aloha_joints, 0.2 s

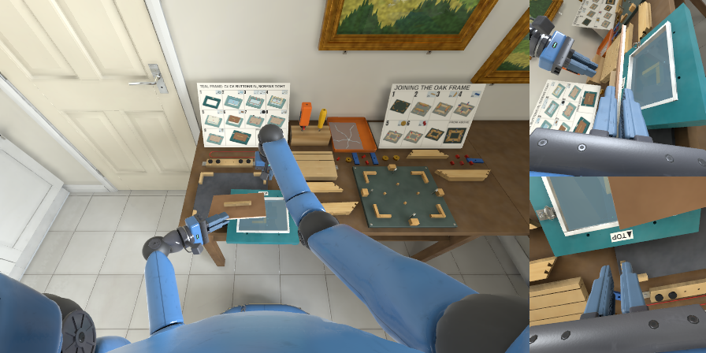R joints -20 36 64 1 -97 21, 617 -11 128, 4 4 -100, 0 100 4, 14. L joints 23 -15 101 77 -78 18, 436 138 131, 55 -80 -24, -40 0 -92, 10. Torso joints 711. Base. Head 0 55. Camera 102 0 856, 57 0 -82, 0 -100 0
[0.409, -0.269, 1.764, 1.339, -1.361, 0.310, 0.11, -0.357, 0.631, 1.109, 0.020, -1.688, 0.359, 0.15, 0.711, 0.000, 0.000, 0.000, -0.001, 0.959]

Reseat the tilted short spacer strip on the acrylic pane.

[0.230, -0.309, 1.793, 1.347, -1.205, 0.348, 0.00, -0.357, 0.631, 1.111, 0.020, -1.688, 0.359, 0.15, 0.711, 0.000, 0.000, 0.000, -0.004, 0.960]
